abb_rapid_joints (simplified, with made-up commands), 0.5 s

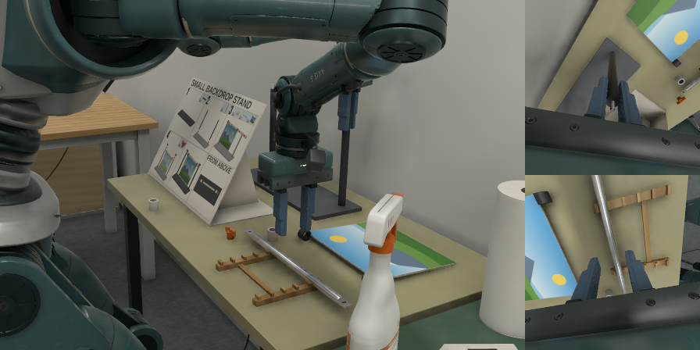R joints 90 42 -120 121 -107 64 -6, 341 -158 85, 0 0 -100, -100 1 0, 36. L joints 73 0 -60 47 57 -99 155, 585 29 186, -1 0 -100, -91 -41 0, 15. Torso joints 346. Base. Camera -161 -911 465, 48 82 -31, 86 -50 2
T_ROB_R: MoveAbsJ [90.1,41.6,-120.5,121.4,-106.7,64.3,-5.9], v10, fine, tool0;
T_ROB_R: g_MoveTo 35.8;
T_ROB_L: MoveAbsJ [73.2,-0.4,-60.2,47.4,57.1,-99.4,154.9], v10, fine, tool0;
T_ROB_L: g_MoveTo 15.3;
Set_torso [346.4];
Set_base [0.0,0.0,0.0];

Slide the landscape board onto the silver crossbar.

T_ROB_L: MoveAbsJ [74.5,0.2,-63.6,47.1,60.6,-98.2,101.9], v30, fine, tool0;
T_ROB_L: g_MoveTo 9.7;
Set_base [-0.2,0.0,0.0];
